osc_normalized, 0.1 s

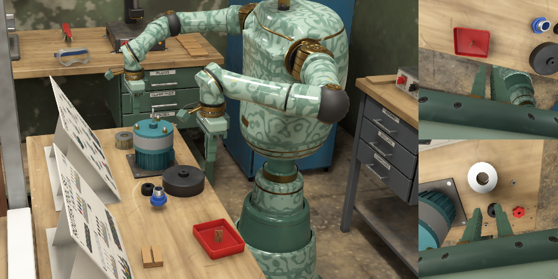R 487 -192 131, -1 0 -100, 7 -100 0, 23. L 392 386 241, 0 0 -100, 3 -100 0, 10. Base. Camera 822 1706 979, -27 -85 -45, -96 29 4

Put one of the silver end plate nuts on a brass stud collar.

[0.017, -0.092, -0.105, 0.004, 0.004, -0.018, 0.58, 0.000, 0.000, 0.000, 0.000, 0.000, 0.000, 0.82, 0.000, 0.000, 0.000]
